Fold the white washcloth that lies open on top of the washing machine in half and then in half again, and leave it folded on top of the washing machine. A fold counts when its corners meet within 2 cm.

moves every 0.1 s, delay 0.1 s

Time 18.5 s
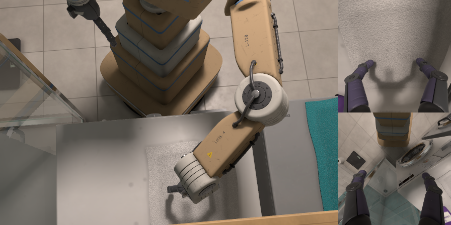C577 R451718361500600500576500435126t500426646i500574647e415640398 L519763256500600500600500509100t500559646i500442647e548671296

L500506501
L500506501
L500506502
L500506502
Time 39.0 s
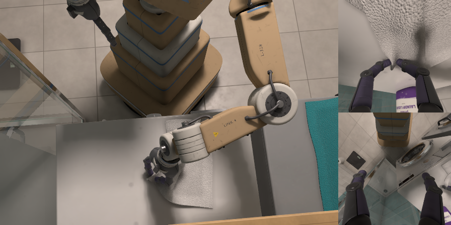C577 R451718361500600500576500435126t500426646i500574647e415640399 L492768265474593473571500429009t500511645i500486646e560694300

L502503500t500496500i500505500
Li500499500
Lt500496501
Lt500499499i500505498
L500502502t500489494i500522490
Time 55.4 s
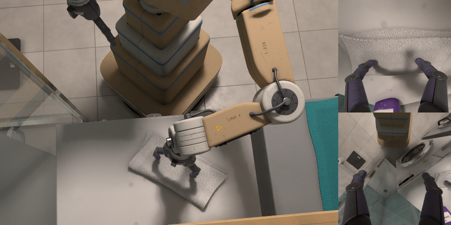C577 R451718361500600500576500435126t500426646i500574647e415640399 L506763273492598480588498453092t500555646i500446647e560687299

L477491515496501498500t500496500i500512500e475485494
L475495516497501499500t500495500i500512500e471488495
L474500517497502499500t500493500i500510500e469488496
L474504517496502498500t500492500i500505500e467488497
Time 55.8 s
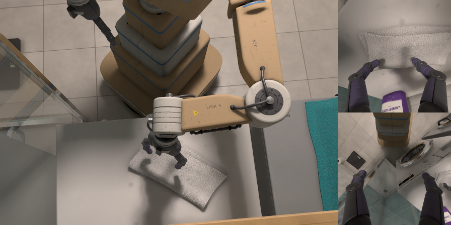C577 R451718361500600500576500435126t500426646i500574647e415640399 L496758278494597475588493452072t500548646i500459647e550681296

L476511515495501498500t500492500i500504500e465492499
L481516513496501498500i500501500e469499501
L490512508497501499500t500490499i500519496e482500501
Lt500496500i500501500e495500500
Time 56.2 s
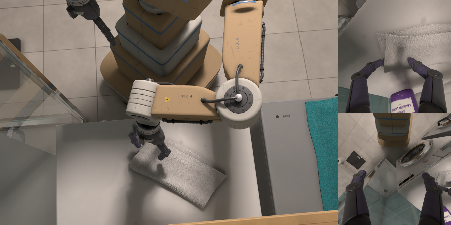C577 R451718361500600500576500435126t500426646i500574647e415640399 L486762284496595469587488451057t500539646i500465647e537678296

Lt500491499i500510498
L500500501t500501500i500492501
Li500494501
L500503501
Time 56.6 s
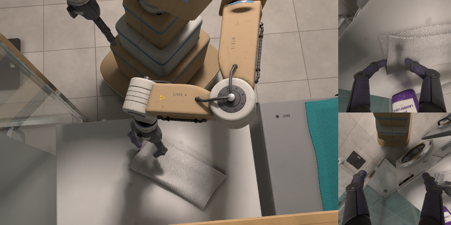C577 R451718361500600500576500435126t500426646i500574647e415640399 L486763285496595468586487451041t500531645i500474645e535678296

L500505500e499499500
L500507500e500497499
L500506501501501501500e501497500
L500506501e499498501
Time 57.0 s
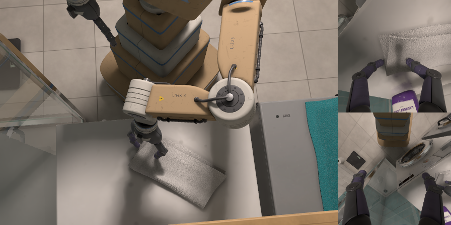C577 R451718361500600500576500435126t500426646i500574647e415640399 L485765284496595468586487451051t500535646i500467647e535677296

L500506501500500500500e498499500
L500506501e497499500
L501507502e497498500
L500500501e500502500
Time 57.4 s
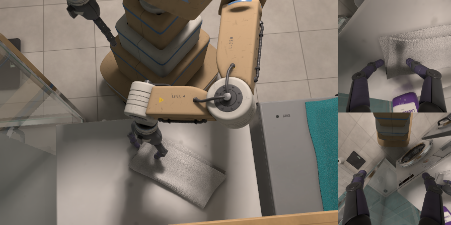C577 R451718361500600500576500435126t500426646i500574647e415640399 L485767284495595469586488450051t500535646i500467646e534677296

Li500498501e500503500
hold
hold
hold
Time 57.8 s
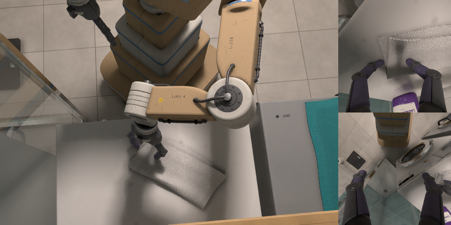C577 R451718361500600500576500435126t500426646i500574647e415640399 L485767284495595469586488451052t500535646i500466647e534677296

hold
L501501501
L501502501
L501503501
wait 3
Lt500496500i500505500
L503503500
